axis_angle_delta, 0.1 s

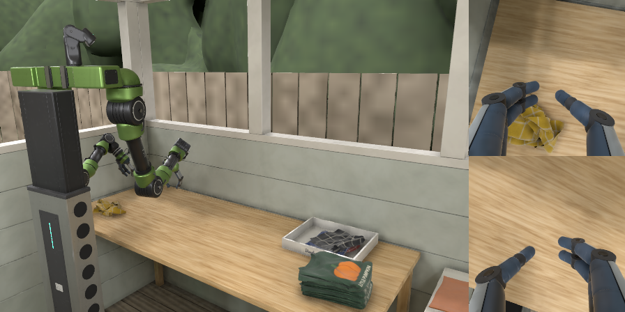R 516 -63 988, 13 5 -99, 38 -93 1, 34, tips 0 -26 145, 12 25 147, -12 25 147. L 536 282 1002, 41 1 -91, -4 -100 -3, 24, tips 0 21 145, 12 -20 146, -12 -20 146. Base. Camera -1039 -1395 1659, 83 50 -25, 51 -86 -2

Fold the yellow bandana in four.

right position: 0.1 -0.1 0.0; rotation: 0.97 0.24 0.00 0.2; gripper: 3.4; thumb: 0.0 0.1 0.0; index: 0.0 0.1 0.0; middle: 0.0 0.0 0.0
left position: 0.1 -0.1 0.0; rotation: 0.92 0.38 0.12 0.2; gripper: 2.4; index: 0.0 -0.1 0.0; middle: 0.0 0.0 0.0
base: -0.3 2.7 0.9
